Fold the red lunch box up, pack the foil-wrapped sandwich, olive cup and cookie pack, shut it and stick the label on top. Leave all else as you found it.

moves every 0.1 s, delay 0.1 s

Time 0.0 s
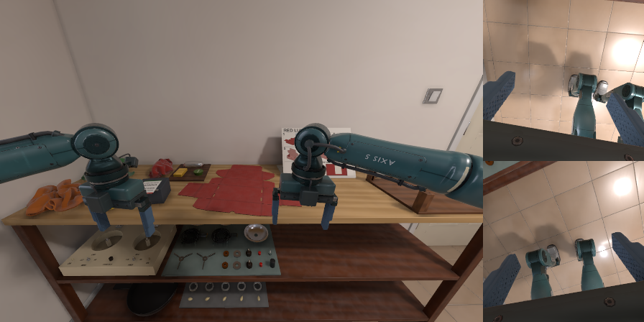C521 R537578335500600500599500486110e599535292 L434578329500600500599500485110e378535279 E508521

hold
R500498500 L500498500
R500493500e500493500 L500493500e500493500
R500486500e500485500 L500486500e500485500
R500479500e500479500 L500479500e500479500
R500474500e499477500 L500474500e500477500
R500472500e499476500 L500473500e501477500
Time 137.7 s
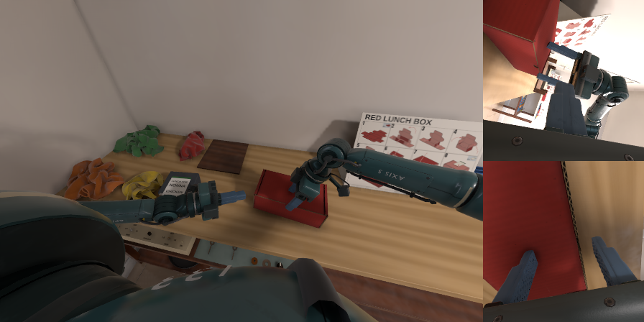C542 R542619332473596506466497406067e608556273 L505606325596508527505401513000e385575288 E520542

R500501500
hold
R500496499501492499460
R500489499502479497460
R499484499504467494460
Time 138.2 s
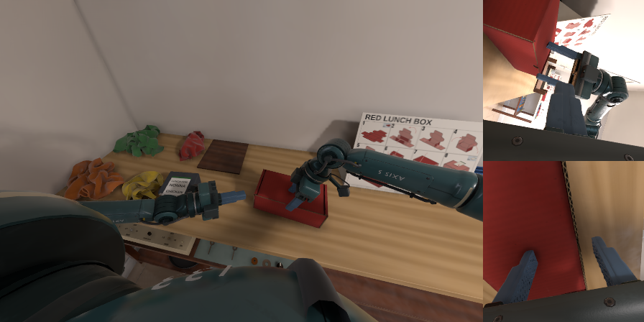C542 R542619331473596506469497405062e608555273 L505606325596508527505401513000e385575288 E520542

R499486500505459493467e489485511
R500489499505456492500
R500490499505455492500
R500491499505454492500
R500491499505454493500
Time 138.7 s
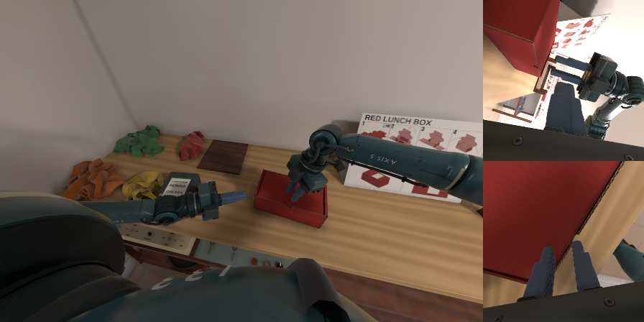C542 R542612331484599498538504408020e603550278 L505607325596508527505401513000e385575288 E520542

R500490499505454493500
R500490499505454492500
R499492499504464494500
R500496500502482497500
hold
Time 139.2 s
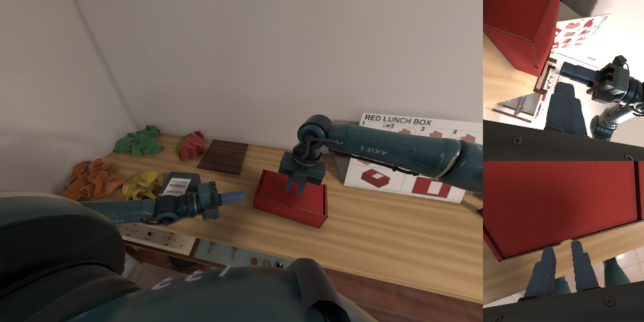C542 R542607330499600499592500462020e599545281 L505607325596508527505401513000e385575288 E520542

hold
R500500500500500500500
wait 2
B499500504
B494500517
R499500500 B488500534
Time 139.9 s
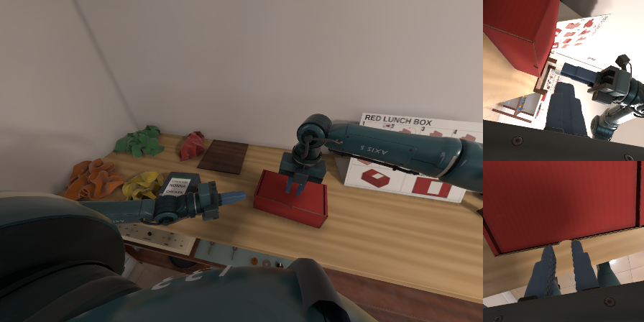C542 R542607330500600500594500466020e599545281 L505607325596508527505401513000e385575288 E520542

B482500551
B478500562
B476500568
B476499568
B478499563
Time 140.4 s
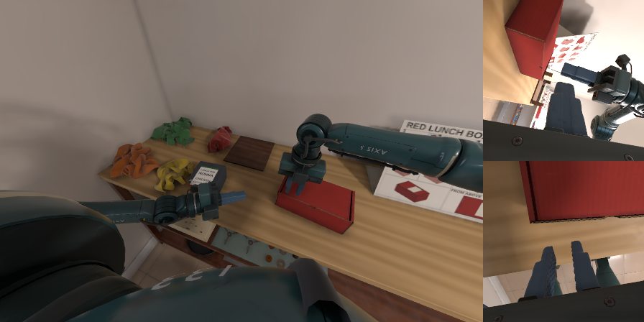C542 R541607330500600500594500466020e599545281 L505607325596508527505401513000e385575288 E520542

B481500553
B487500537
B494500519
hold
hold
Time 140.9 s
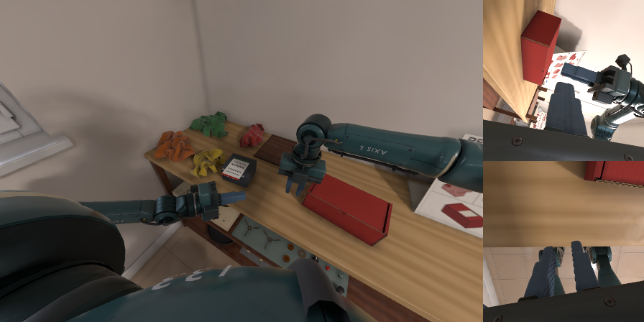C542 R542607330500600500594500466020e599545282 L505607325596508527505401513000e385575288 E520542

hold
hold
hold
hold
E496500
E477500
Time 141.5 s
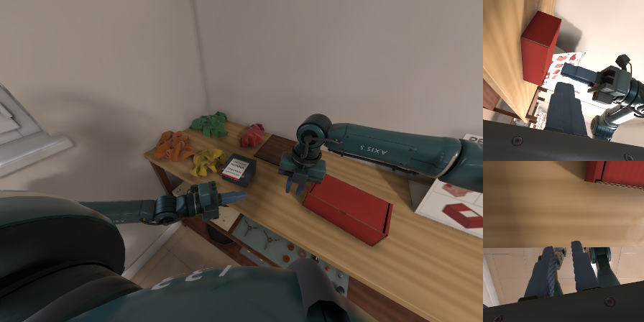C542 R541607330500600500594500466020e599545281 L505607325596508527505401513000e385575288 E520542

E450500
E428500
E426500
E446500
hold
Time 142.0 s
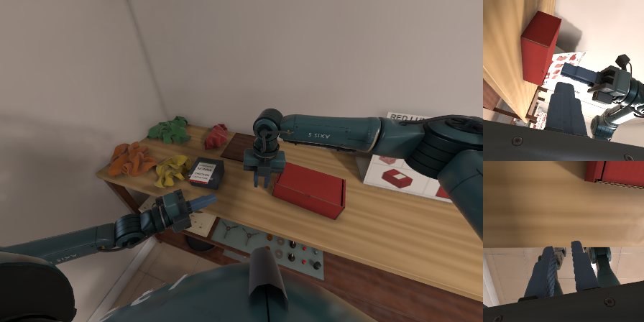C542 R513607338500600500600500493020e582545306 L479607323585508552501401514000e374575254 E504542

hold
hold
hold
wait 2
R523499506500500500508 L476505515499495501526
R545498512 L453512530498490503500
